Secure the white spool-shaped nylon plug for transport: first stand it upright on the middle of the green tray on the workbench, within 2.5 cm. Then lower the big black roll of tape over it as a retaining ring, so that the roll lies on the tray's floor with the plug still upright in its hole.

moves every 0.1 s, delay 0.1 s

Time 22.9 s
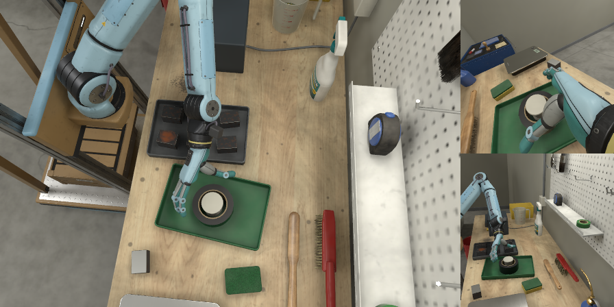C570 R488708295548565441423500437096t515464607i521630607m504630608r487630606l471620590e467622420

R500464507500500500500l499504496e453461484
R500474505l499503496e468476490
R500485503e483489495
Re493496499
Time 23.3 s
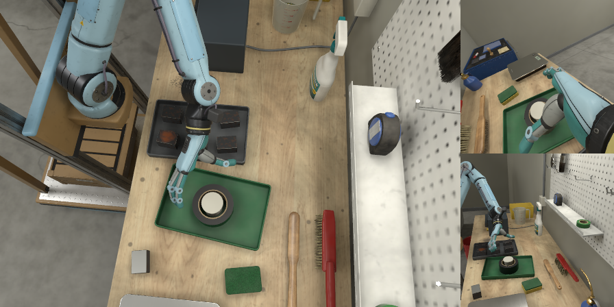C570 R488694297548565441422500437096t515464606i521630607m504630608r487631604l470624585e449605414

Rl500501499
hold
hold
hold
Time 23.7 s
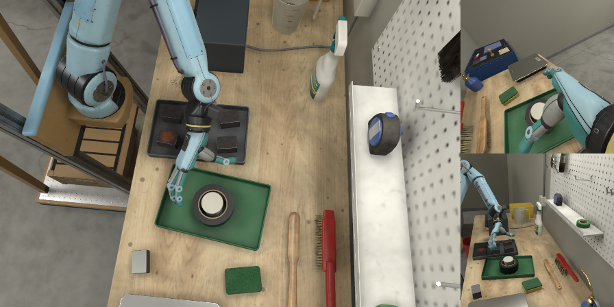C570 R488693298548565441422500437096t515464606i521630607m504630608r487631604l469625583e447604413

hold
hold
hold
hold
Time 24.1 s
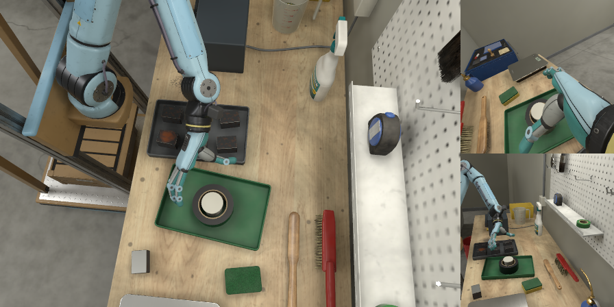C570 R488693298548565441423500437096t515464606i521630607m504630608r487631604l469625583e447604414

hold
hold
hold
hold
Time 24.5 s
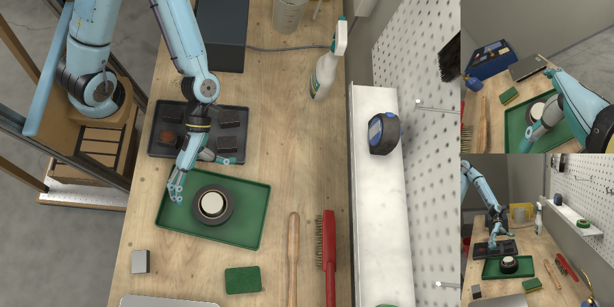C570 R488693298548565441423500437096t515464606i521630607m504630608r487631604l469625583e447604414

done
